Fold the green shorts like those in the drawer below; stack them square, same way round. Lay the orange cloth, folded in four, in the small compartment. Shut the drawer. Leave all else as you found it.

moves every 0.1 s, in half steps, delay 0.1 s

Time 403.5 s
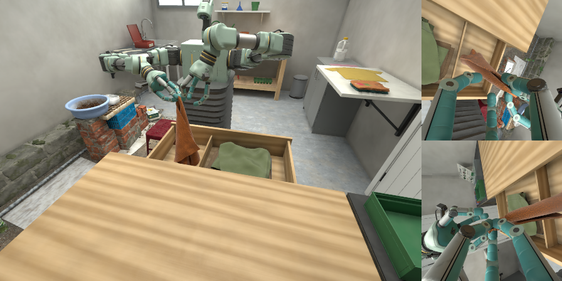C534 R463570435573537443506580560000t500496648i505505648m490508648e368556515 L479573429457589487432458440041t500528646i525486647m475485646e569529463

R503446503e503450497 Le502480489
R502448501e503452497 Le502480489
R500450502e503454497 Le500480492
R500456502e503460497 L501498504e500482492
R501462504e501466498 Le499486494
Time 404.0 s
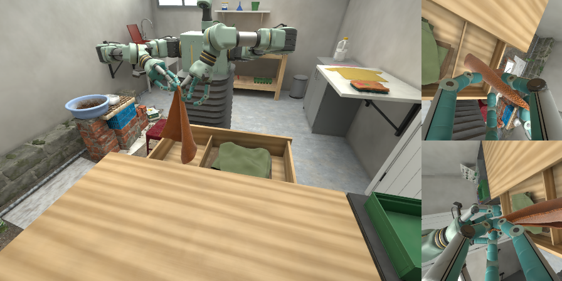C534 R463560435573538443506580560000t500496648i505505648m490508648e368545515 L479573429457589487431458440041t500528646i525486647m475485646e570524462

R501466504e503472497 L500494502e499488494
R503474503e503478497 Le497490497
R503480503
hold
hold
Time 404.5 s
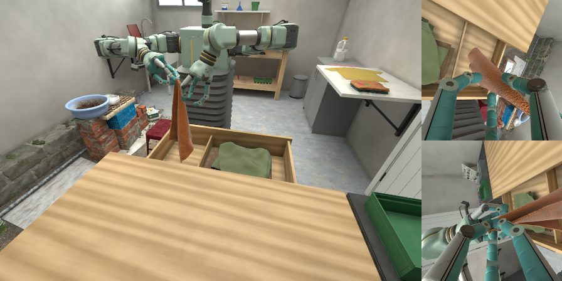C534 R463555435573538443506580560000t500496648i505505648m490508648e368540515 L479573429457589487432458440041t500528646i525486647m475485646e571521461

hold
hold
R501490504 L509504510499498506500t500503500i503498500m497499500
R501484504 L518512516499498513500t500505500i504497500m496498500
R501476504 L533524527497496521500
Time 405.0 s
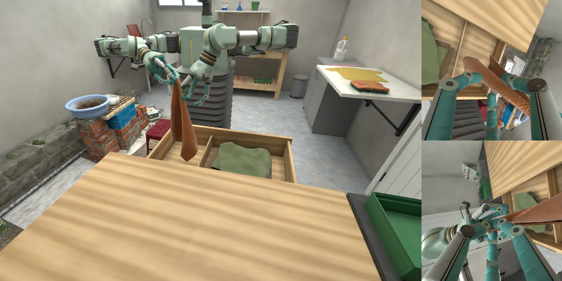C534 R463554435573537443506580560000t500496648i505505648m490508648e368540515 L480574430455588487433456440045t500531646i527485647m474485646e573523462

R503470503 L543530533496496526500
R503464503 L550538540495494532500
R503460505 L551542544496494534500
R501460506 L554544545494494536500
R499458504 L554544545495494538500
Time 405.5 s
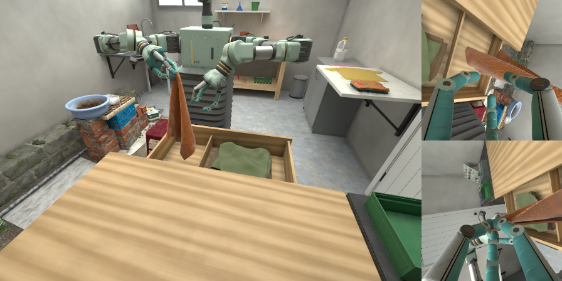C534 R463547435573538443506580560000t500496648i505505648m490508648e368536515 L489582437437575482447441439050t500533646i529483647m471483646e593537469

R499460504 L554544545495494538500
R499460504 L552544546495496538500
R499462504 L549542544496496534500
R499464504 L544540541495496532500
R499470504 L536532533496496528500
